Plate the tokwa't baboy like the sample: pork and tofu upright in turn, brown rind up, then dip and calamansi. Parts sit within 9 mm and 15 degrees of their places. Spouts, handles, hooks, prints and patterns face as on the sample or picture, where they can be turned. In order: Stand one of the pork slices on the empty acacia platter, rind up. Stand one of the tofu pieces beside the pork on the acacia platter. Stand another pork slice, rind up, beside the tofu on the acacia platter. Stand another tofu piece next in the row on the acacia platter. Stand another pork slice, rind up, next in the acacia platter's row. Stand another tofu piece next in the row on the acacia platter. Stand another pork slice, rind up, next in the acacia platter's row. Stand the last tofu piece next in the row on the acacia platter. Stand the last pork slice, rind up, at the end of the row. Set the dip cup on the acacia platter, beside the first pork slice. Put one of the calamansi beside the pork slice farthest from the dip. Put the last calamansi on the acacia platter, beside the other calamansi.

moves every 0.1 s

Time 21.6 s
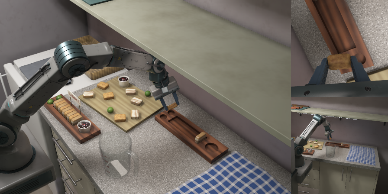C538 R527729525536593501411535470044e438641477

R523502471476494493500
R523503471476494494500
R523504472476494495500e510515517
R523505472475495496500
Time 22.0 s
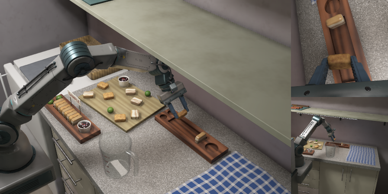C538 R537731513545585474417528451044e441645484

R523506472475495497500
R522508474475495498500
R521511474475496499500
R520514476476497500500
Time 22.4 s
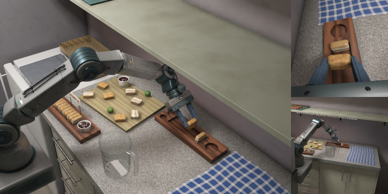C538 R546735502549570449422510439044e446655492

R515513483481498500500
R509510490488499500500
R503505495494500500500
hold
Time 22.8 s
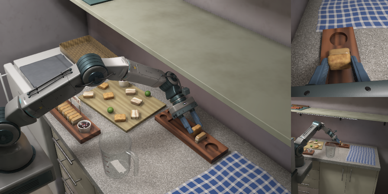C538 R550739498550562439422500437044e449664497

hold
R500500500
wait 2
R501502499
R502505497500499500500
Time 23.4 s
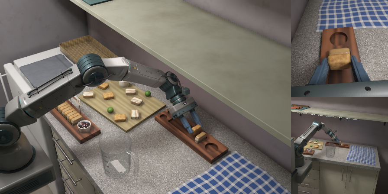C538 R550739498550562439422500437044e450664497

R503508497
R502510497
R502509498
R501507498
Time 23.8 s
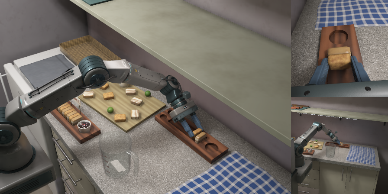C538 R551743497550562439423500436044e451666497

R501504499
hold
hold
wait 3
R500499501
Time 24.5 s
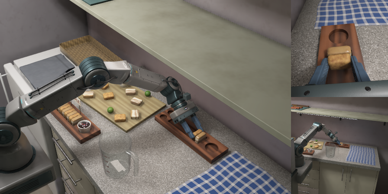C538 R551744496550562439423500436044e451667497

hold
hold
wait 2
R499500500500500500520
hold
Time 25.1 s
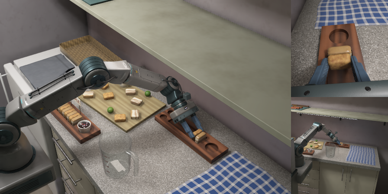C538 R551744497550562439423500436044e451667497

hold
hold
hold
hold
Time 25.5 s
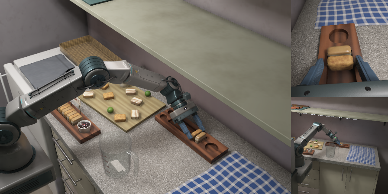C538 R551744497550562439423500436064e451667497

R498495502
R495490505501501499500
R489482510505503497500
R481477515510506493500
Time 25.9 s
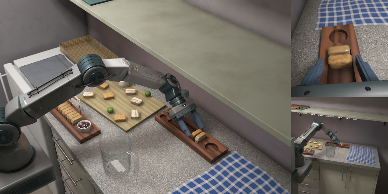C538 R549740499550562440422503438064e449663497

R469476519519513487500e478461495
R459480522528519482500
R453484522532523480500
R450487522533524481500
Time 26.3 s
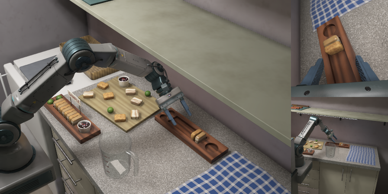C538 R533731507552570451415540465064e438645495

R449490521533525483500
R449492520534526485500
R449495521534527487500
R449497521534528489500
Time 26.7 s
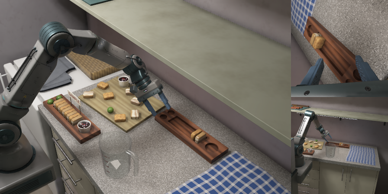C538 R512727516554578467424561522064e422630493

R449499521534528490500
R449500521534529492500
R450504522534530494500
R452509521534530496500
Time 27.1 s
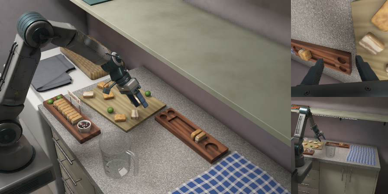C538 R490727525553583484452545575064e407621491

R460515519534530498500
R470518516532529500500
R485518511525523501500
R496515506516515501500
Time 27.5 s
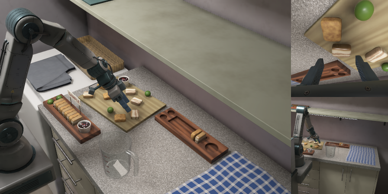C538 R477734531551586501487507599064e400619492

R500509502508507501500
hold
hold
hold
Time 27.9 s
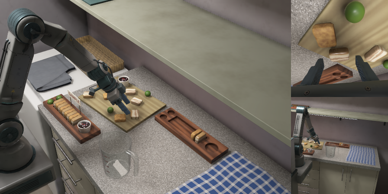C538 R477736532550586504494499600064e401619493

R504505499
R507511499e511506505
R510517500
R511519500
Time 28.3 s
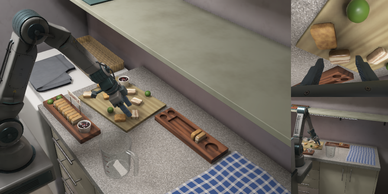C538 R480740531550587504494499600064e404621495

R509516500
R506511500
R504505500
hold
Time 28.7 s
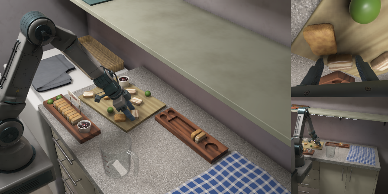C538 R482745531550587503494500600064e408624499

hold
hold
R499500500500500500481
hold
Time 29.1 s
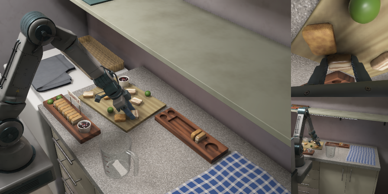C538 R482745531550587504494500600045e408624499

hold
hold
R500495500
R500486500
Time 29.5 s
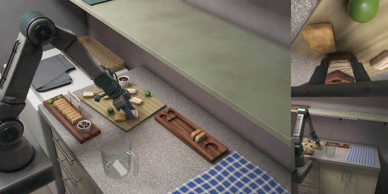C538 R482744532550587504494500600045e408624499

R500478499
R500474499
R500479499
R500489500
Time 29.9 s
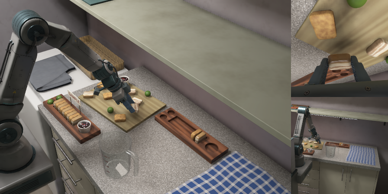C538 R482735531550586504494500600045e404621492

hold
hold
hold
hold
hold
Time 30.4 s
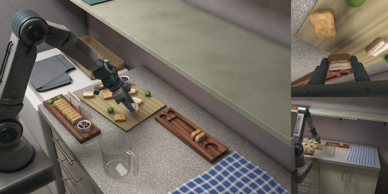C538 R482735531550586504494500600045e404620492

R503496498495497500500
R508492496490492499500
R518490491481484498500
R528490487474477498500
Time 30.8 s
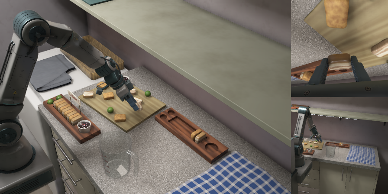C538 R487732529552585495478519596045e406621491

R535491484469475500500
R538493483468475501500
R538495483468475503500
R538497483468475504500
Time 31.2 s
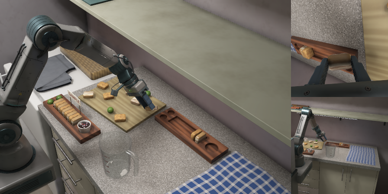C538 R503729522555580478446555564045e415626493

R538498482468476506500
R538499483467476508500
R537500483467477509500e528523505
R537502483467478511500
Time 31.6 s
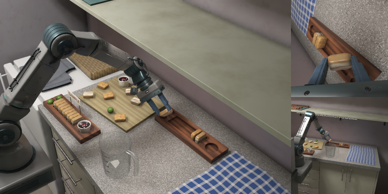C538 R519730515557572461425565513045e426634496

R537503482467479512500
R537504482467480514500
R537506483468481515500
R536508483468482517500
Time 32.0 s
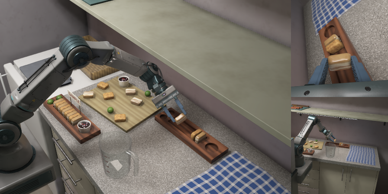C538 R535732508557562446418543463045e437646499

R534512483468483518500
R530514484469485518500
R521513489476489515500
R511510494484493510500
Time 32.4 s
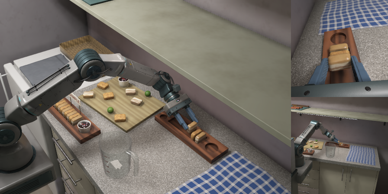C538 R546737502555552434422504438045e446662503

R504505497492496504500
hold
hold
hold
hold
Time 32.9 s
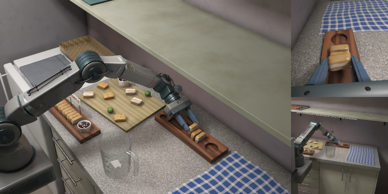C538 R546738502555550433423500436045e447664504

R500504500500503500500
R501508499500506500500
R501511499
R501510498
